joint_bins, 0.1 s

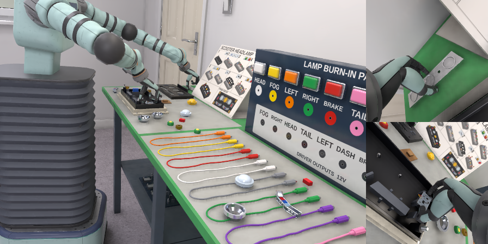R joints 60 52 -78 121 52 -82 100, 422 -107 34, -7 -2 -100, 96 27 -7, 21, tips 14 16 91, 14 63 92, 5 37 56. L joints 66 44 -70 48 67 -47 61, 678 336 12, 0 0 -100, -97 -25 0, 23, tips 12 -14 105, 12 -64 105, 5 -36 62. Torso joints 246. Base. Camera 370 -1379 381, 15 94 -31, 99 -13 7

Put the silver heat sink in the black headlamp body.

128 128 128 128 128 128 128 74 128 128 128 128 128 128 128 128 129 128 128 128 128 128 128 128 18 128 128 128 128 129 128 128 128 128 128 128 128 128
